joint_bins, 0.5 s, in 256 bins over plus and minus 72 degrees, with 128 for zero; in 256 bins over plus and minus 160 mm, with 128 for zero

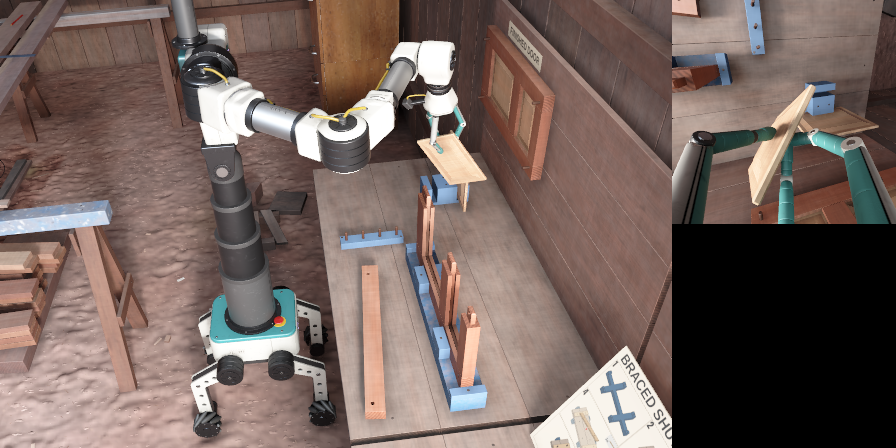R joints 88 45 -83 109 88 -80 7, 607 -112 1078, 14 24 -96, 53 80 28, 8, tips 0 -17 198, 4 6 196, -4 6 197. Torso joints 442. Base. Camera 254 -1545 1972, 3 79 -62, 100 -8 -5

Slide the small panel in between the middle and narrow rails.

136 137 126 133 127 114 86 40 128 128 128 128 128 128 128 128 128 129 128 128 128
